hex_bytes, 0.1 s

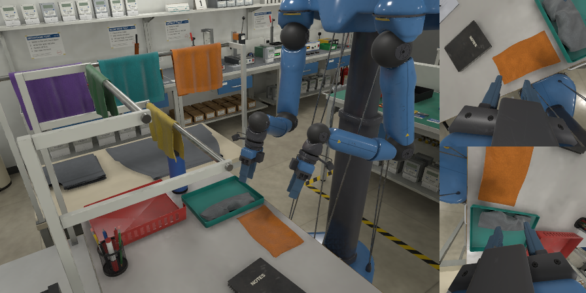R 69 657 1044, -23 97 -12, -52 -22 -83, 47. L 225 660 936, -38 90 -19, 8 24 97, 46. Base. Camera 834, -2 45 89, 100 5 0

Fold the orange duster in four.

83682E82A81281A79C80D80B8188278027ED7C783D800800800
